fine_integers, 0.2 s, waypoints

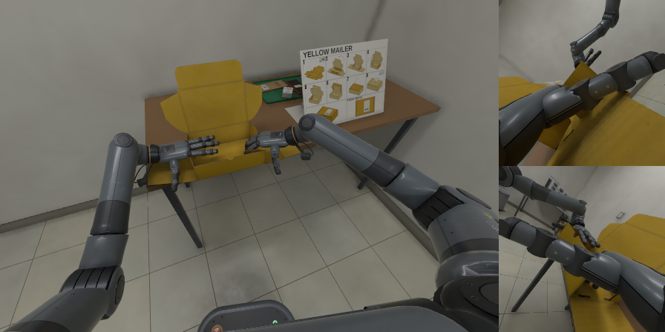R 601 -97 757, 10 35 -93, 27 89 36, 64, tips 124 0 32, 27 81 125, 6 81 125, -15 78 121. L 616 119 746, 27 -51 -82, -6 84 -54, 96, tips 123 0 32, 33 -140 100, 6 -152 102, -22 -146 95. Base. Head -7 49. Camera 127 -9 1259, 66 -8 -75, -12 -99 0
60070,-9706,75716,4460,30069,5677,6421,12359,20,3193,2662,8058,12463,560,8124,12479,-1537,7805,12111,61604,11881,74580,-1953,27749,-8100,9600,12342,-21,3192,3300,-14035,9979,560,-15248,10172,-2213,-14647,9456,0,0,0,-1201,8491

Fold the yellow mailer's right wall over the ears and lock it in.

60078,-9733,75291,4460,30115,5411,6430,12362,35,3186,2671,8054,12463,560,8127,12477,-1545,7792,12107,61733,11161,73866,-1949,27726,-8093,9590,12341,-12,3180,3400,-14435,9479,560,-15243,10176,-2306,-14986,8937,-6,0,-6,-1196,8491
